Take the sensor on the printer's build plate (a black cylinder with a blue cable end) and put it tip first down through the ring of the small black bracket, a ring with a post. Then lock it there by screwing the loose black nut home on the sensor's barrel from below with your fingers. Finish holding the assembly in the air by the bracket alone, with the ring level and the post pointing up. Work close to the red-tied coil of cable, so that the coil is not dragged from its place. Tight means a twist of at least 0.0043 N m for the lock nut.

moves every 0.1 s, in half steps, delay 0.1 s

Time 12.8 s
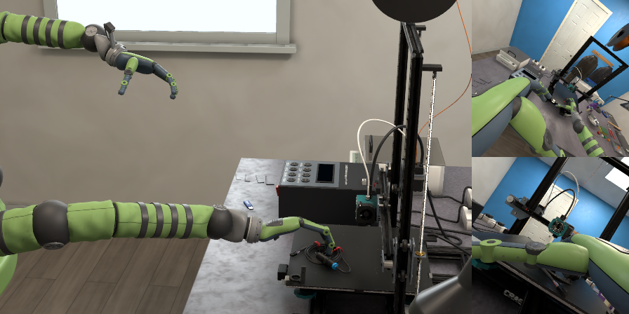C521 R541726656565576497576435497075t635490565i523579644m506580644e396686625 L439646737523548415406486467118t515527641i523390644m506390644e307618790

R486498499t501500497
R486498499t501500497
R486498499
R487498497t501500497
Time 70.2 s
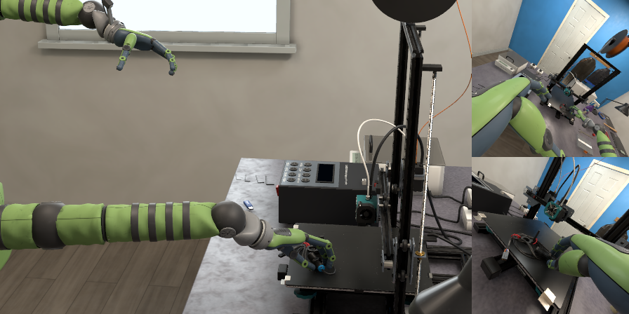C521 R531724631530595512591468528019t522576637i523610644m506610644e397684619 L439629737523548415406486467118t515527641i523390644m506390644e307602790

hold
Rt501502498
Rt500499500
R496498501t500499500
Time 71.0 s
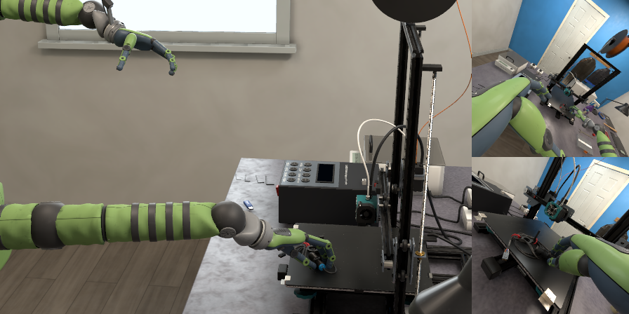C521 R531724631530595512590468528015t523580635i523611644m506610644e397683618 L439629737523548415406486467118t515527641i523390644m506390644e307602790

Rt499496501
Rt499493504i501493501m500491500
Rt499492504i501485502m500484500
Rt499494503i501484502m500484500
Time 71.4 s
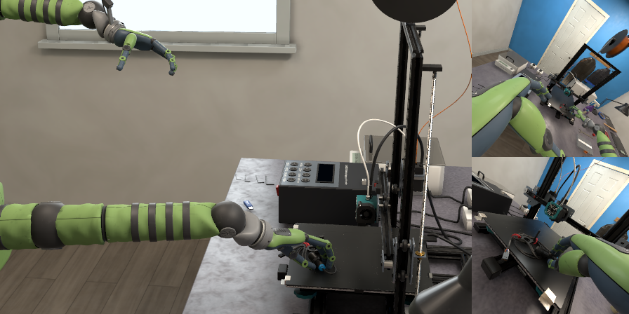C521 R531723631530595512590468528013t522575638i523604644m506602644e397683618 L439629737523548415406486467118t515527641i523390644m506390644e307602790

Rt499491504i501484501m500484499
Rt499497502i501484501m500485499
Rt500503498i501484500m500485498
Rt499503499i501484500m500485498
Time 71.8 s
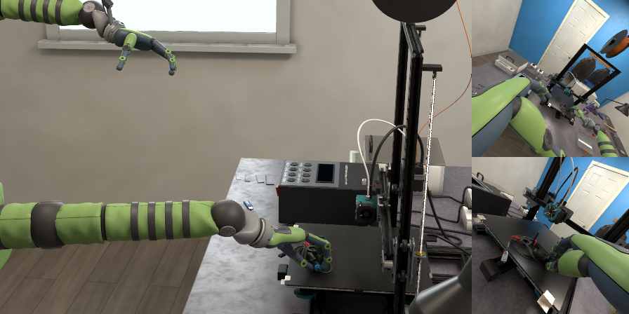C521 R531722631531594513590467528011t522569641i524595645m506593644e397683618 L439629737523548415407486467118t515527641i523390644m506390644e307602790

R494510499t498504499m500485498
Rt497504498i500485500m500485498
Rt496506497m500485498
hold
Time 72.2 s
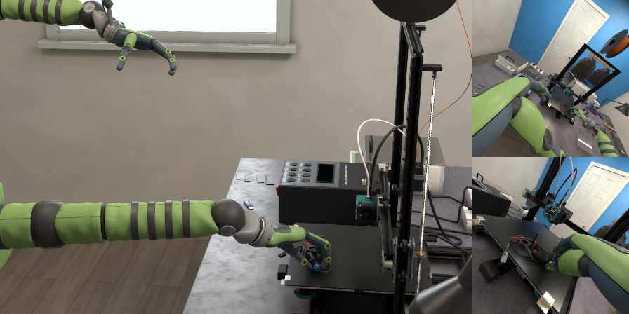C521 R531722631531594513590467527010t521567641i524593646m506591644e397683619 L439630737523548415406486467118t515527641i523390644m506390644e307602790

hold
hold
R495502497496498501500
R495494497490496498500
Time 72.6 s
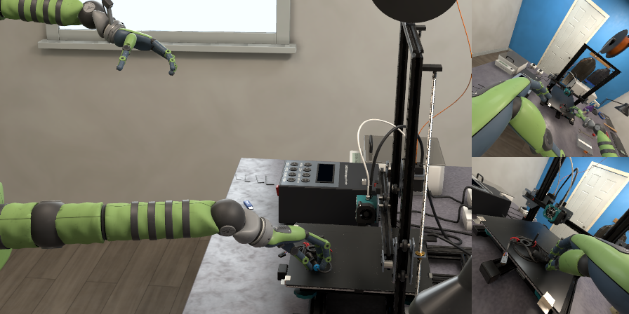C521 R531722631531594513590467528011t520566642i524592646m506590644e397683619 L439630737523548415406486467118t515527641i523390644m506390644e307602790

R496484498485492491500
R496476498479488487500
R497470500472484479500t502510497m500501500
R499470506468482474500t503510497
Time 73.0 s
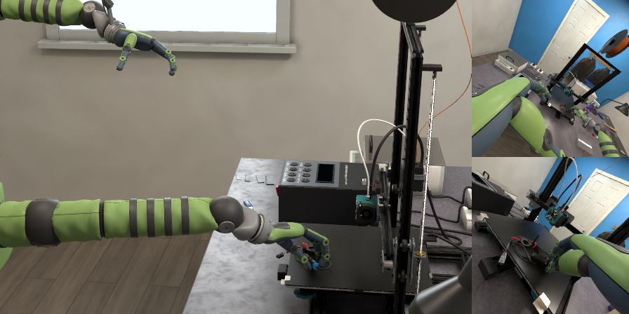C521 R532719631536593505586464536012t519561643i524588646m506588644e395678613 L439629737523548415406486467118t515527641i523390644m506390644e307602790

R501474504467480473500t504509496i500490499m501502499
R502476506467480470500i500489499
R502476506467480470500t502508497i499488499m500498500
R501478507467480470500t500509497i499488499
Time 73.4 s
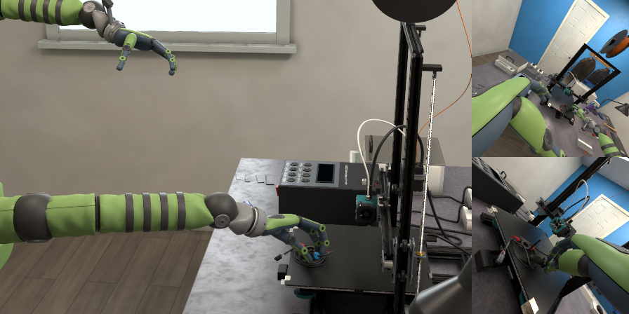C521 R533715631551585493575460553013t521560643i525588646m507590643e393672606 L439629737523548415406486467118t515527641i523390644m506390644e307602790

R500480510466480471500
R500484510466480471500
R499484511466480471500
R499484511467480473500
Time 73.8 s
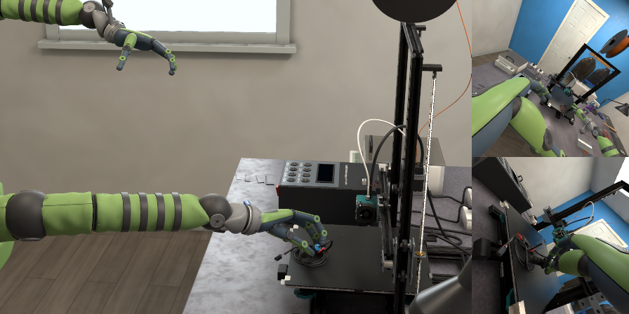C521 R535711632568572483559461570013t519560643i525586646m506590644e391670602 L439629737523548415406486467118t515527641i523390644m506390644e307602790

R499486514466478471500
R499488514466478471500
R497488513466480471500
R497488513469480471500
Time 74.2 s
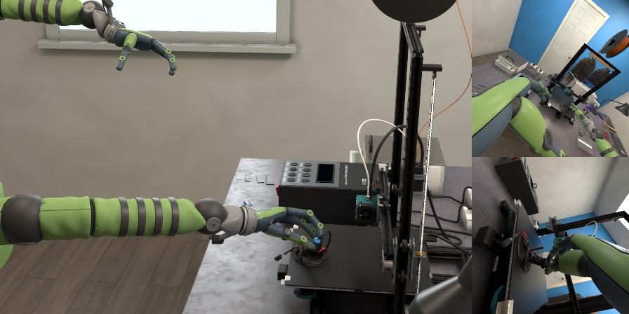C521 R535709634579558479546467582013t519560643i526586646m506590644e390671599 L439629737523548415406486467118t515527641i523390644m506390644e307602790

R499488511470482473500
R499490508471482475500
R501490507478486479500
R498492504483490486500
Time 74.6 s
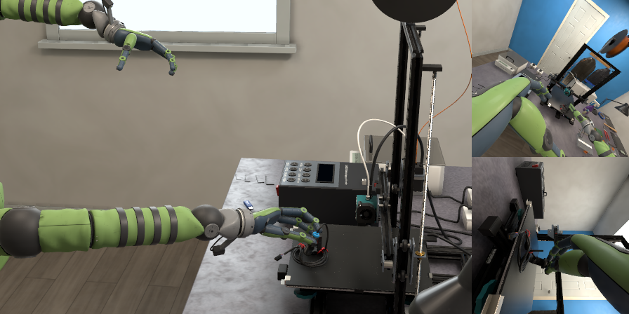C521 R536706636589541479532476592013t519560643i526586646m506590644e389678595 L439629737523548415406486467118t515527641i523390644m506390644e307602790

R497494503491494492500
hold
hold
hold
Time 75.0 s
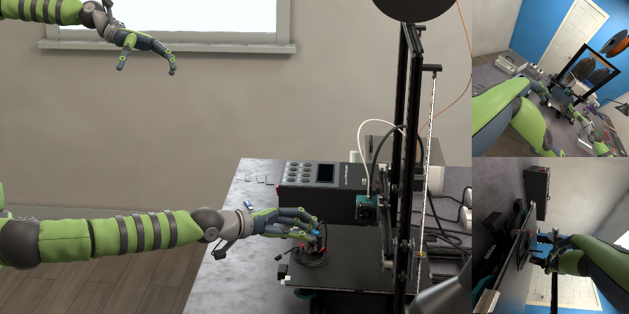C521 R536706636590538480530478593013t519560643i526586646m506590644e389681594 L439629737523548415406486467118t515527641i523390644m506390644e307602790

hold
Rt502512496i497492499m499488500
Rt503518493
Rt504523490i497491498
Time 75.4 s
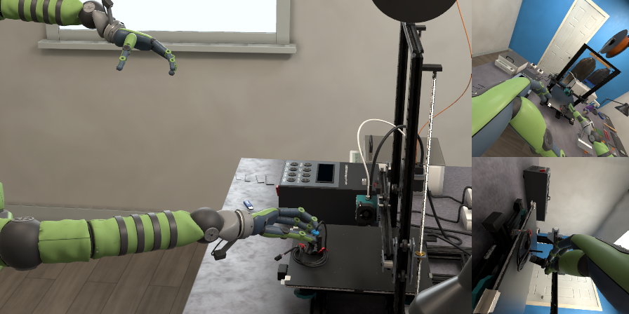C521 R536706636590538480530478593011t520560643i523587645m505585645e389681593 L439629737523548415406486467118t515527641i523390644m506390644e307602790

Rt503524489m501494499
Rt502525489
Rt501526488m501494499
hold
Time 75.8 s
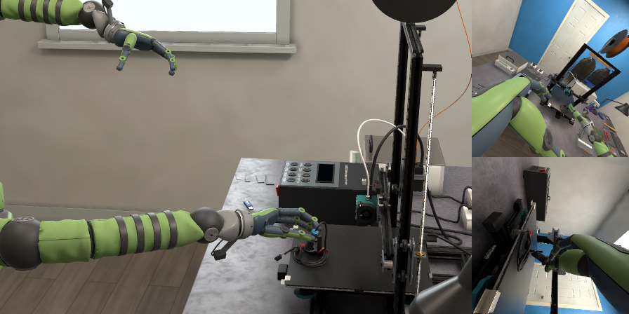C521 R536706636590538480530478593010t521565641i523592644m505588645e389681593 L439629737523548415406486467118t515527641i523390644m506390644e307602790

hold
hold
R497496503497498497500
R498496504492496494500
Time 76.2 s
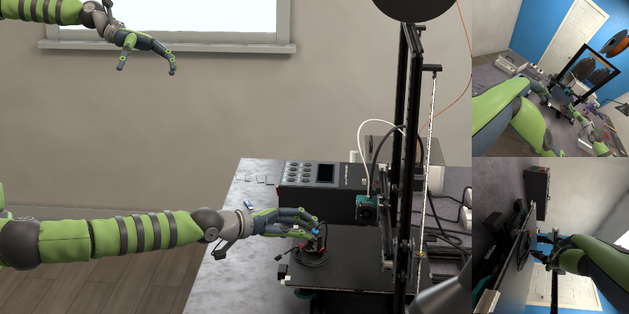C521 R536705636590538480530479593010t520566641i523592644m505590645e389681593 L439629737523548415406486467118t515527641i523390644m506390644e307602790

R498494510485492491500
R499490514480488488500
R497488518474486485500
R498488520471484480500
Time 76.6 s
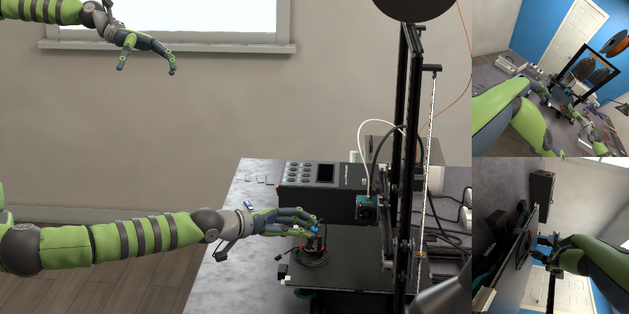C521 R537704639594529482522489597010t520566641i523592644m505590645e390687593 L439629737523548415406486467118t515527641i523390644m506390644e307602790

R497488518468482480500
R498488520468482480500
R499486521468482483500
R500486526466482484500
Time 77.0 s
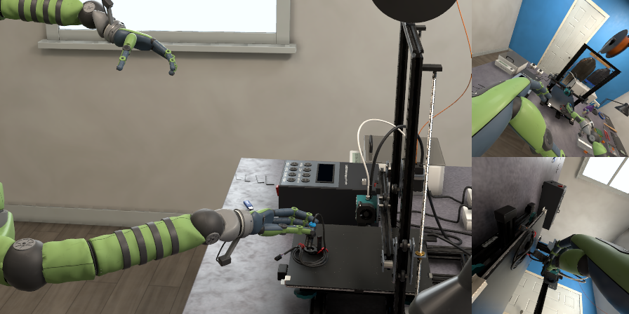C521 R537702642598517487513503599010t520566641i523592644m505590645e390694594 L439629737523548415406486467118t515527641i523390644m506390644e307602790

R503486526464484491500
R507488528463486497500
R510490531461490503500
R513490531462492511500
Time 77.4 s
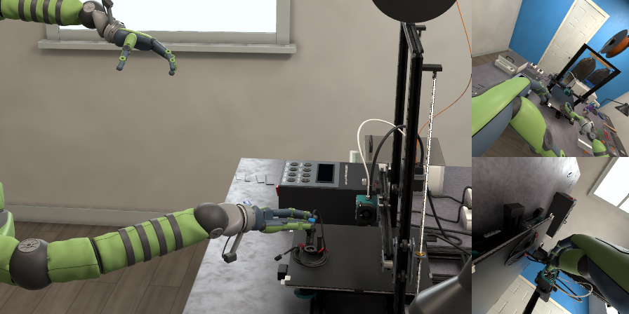C521 R539700647599512493504526596010t520566640i523592644m505590645e393693599 L439629737523548415407486467118t515527641i523390644m506390644e307602790

R513492531462496516500
R513492528464498519500
R513492528467500520500
R513492525470502520500
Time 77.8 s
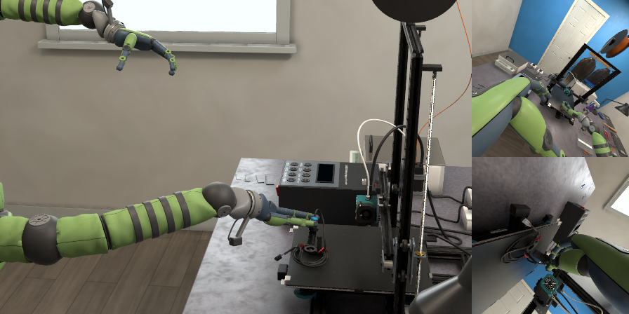C521 R542700652597521491498546589010t520566640i523592644m505590645e396685613 L439629737523548415407486467118t515527641i523390644m506390644e307602790

R511492520476502515500
R504496515483502511500
R498498507489502506500
R495500504
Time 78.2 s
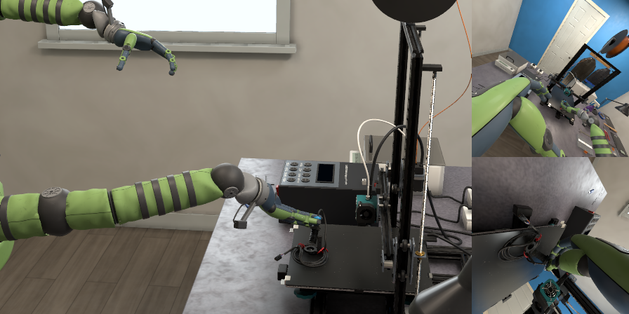C521 R543700655596526488496554584010t520566640i523592644m505590645e398680634 L439630737523548415406486467118t515527641i523390644m506390644e307602790

hold
hold
hold
hold
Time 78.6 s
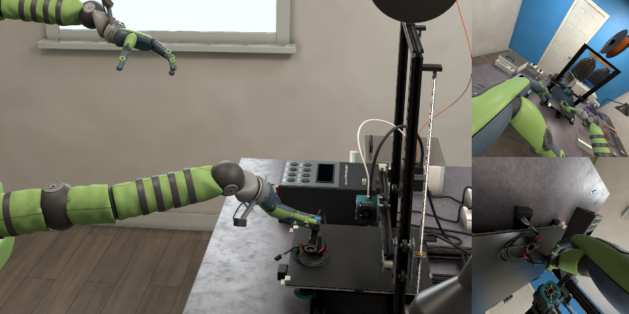C521 R543700655596526488496555584010t520566640i523592644m505590645e398680635 L439630737523548415407486467118t515527641i523390644m506390644e307602790

hold
R493498495503500500500
R491502492504500499500
R490508490
R489512493
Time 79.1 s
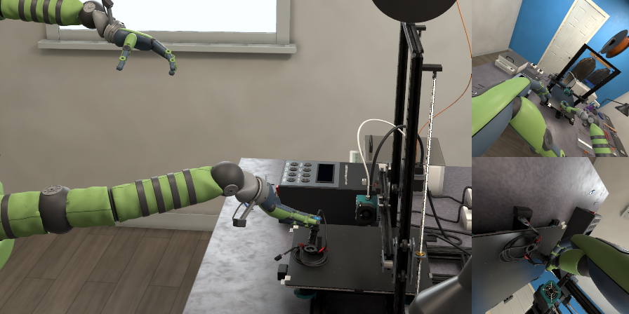C521 R542700654596526488496553584010t520566640i523592644m505590645e398681628 L439629737523548415406486467118t515527641i523390644m506390644e307602790

R493512501502498499500
R497506505
R498504504506498498500
R497502500509500495500
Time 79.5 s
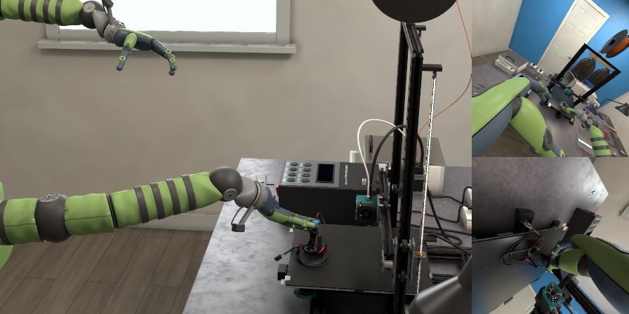C521 R542702655596525489496552585010t520566640i523592644m505590645e398682625 L439630737523548415406486467118t515527641i523390644m506390644e307602790

R494502489515500493500
R491502486518500490500
R489502483521500488500
R487504485523500487500e488540429
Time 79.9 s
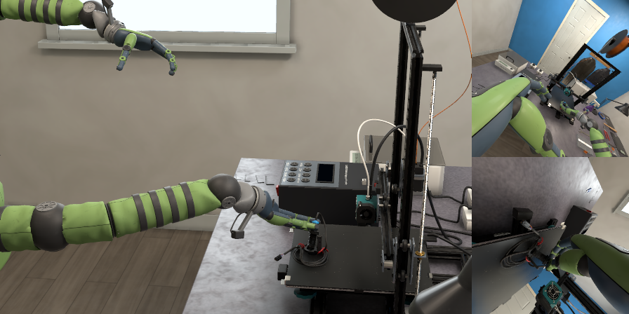C521 R541703653597521491499543590010t520566640i523592644m505590645e397685615 L439629737523548415406486467118t515527641i523390644m506390644e307602790

R487504485523500487500
R489506486523498487500
R490506488523498487500
R491506486523498487500
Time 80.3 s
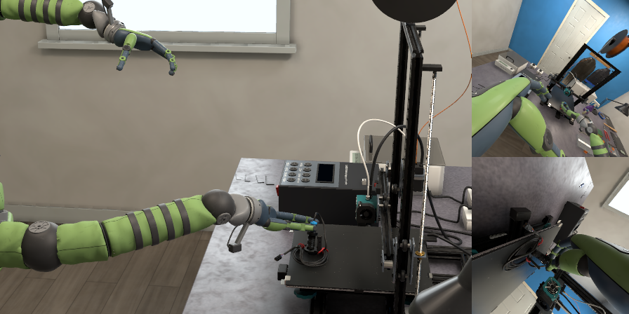C521 R540704651599516493501533594010t520566640i523592644m505590645e395692606 L439629737523548415406486467118t515527641i523390644m506390644e307602790

R491508486523500487500
R491508486523500487500
R490508488523500487500
R490510488523500487500
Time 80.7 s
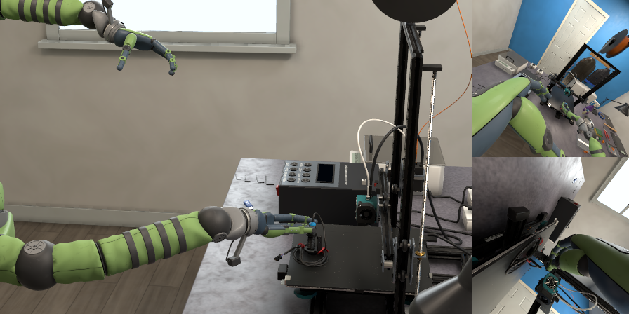C521 R539705649600508495503519598010t520566640i523592644m505590645e393700600 L439629737523548415406486467118t515527641i523390644m506390644e307602790

R491508489520500489500
R492506491516500492500
R495502494
hold
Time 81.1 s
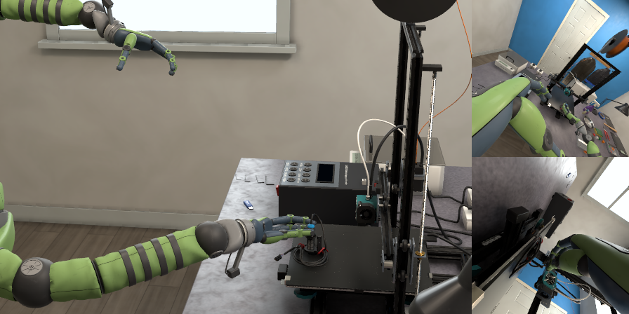C521 R538706647600505496504510599010t520566640i523592644m505590645e391707598 L439629737523548415406486467118t515527641i523390644m506390644e307602790

hold
hold
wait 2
R500498497
R503500497
